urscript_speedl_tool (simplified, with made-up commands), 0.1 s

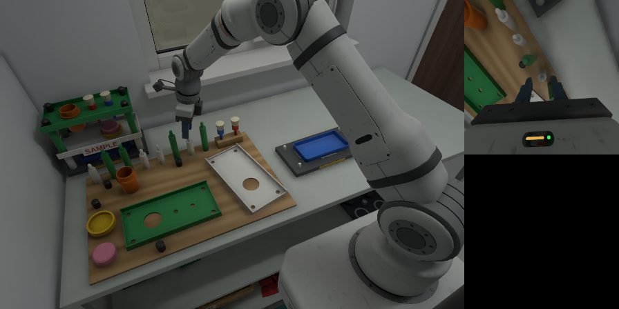R -173 560 710, -17 99 1, 8 0 100, 38. Base. Camera 674, -3 69 72, 100 5 0

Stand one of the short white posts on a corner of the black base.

speedl(in_tool([-0.012, 0.002, 0.082, 0.02, 0.00, -0.09]), a=5)
rq_move(167)
set_base([0.000, 0.000, 0.00])
